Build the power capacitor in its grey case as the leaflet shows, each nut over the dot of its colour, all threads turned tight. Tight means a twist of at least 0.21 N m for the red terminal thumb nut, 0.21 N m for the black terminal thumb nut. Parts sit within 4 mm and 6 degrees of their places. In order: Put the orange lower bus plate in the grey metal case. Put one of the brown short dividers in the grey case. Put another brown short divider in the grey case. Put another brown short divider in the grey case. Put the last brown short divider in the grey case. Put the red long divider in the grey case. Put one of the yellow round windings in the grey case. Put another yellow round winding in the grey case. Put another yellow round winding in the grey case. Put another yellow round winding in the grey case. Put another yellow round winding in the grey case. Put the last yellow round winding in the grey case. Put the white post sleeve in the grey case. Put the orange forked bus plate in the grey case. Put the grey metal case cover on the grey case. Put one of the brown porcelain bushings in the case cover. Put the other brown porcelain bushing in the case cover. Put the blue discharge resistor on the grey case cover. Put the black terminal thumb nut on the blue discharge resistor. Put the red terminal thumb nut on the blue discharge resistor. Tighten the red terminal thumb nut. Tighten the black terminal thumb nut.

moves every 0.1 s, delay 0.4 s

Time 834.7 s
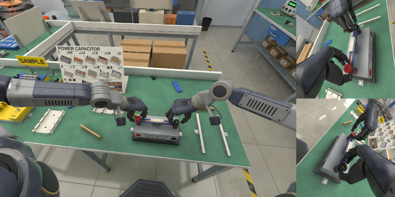C549 R535630327500600500400500503032t515523625i524570626m506570625r490540566l479540559e618568280 L489630331500600499417499444032t515477625i524430626m506430626r490459565l478461559e395551303 E506550

R500502499500448500500 L501502500500448500500
R500502500500446500500e461496537 L500503500500446501500e554533534
R500502500500458500500 L499502499500458501500
R500500499501480499500 L500500498501480501500
hold
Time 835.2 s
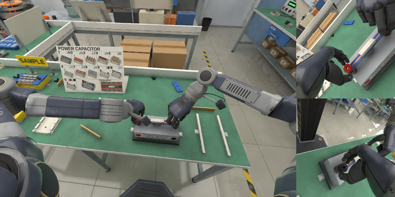C549 R535631327501600500419501442032t515523625i524570626m506570625r490540566l478539560e610572291 L489631332501600499468500405032t515477625i524430626m506430626r490460566l478461559e400566309 E506550

L500500498500499501500
R500500499
hold
hold
hold
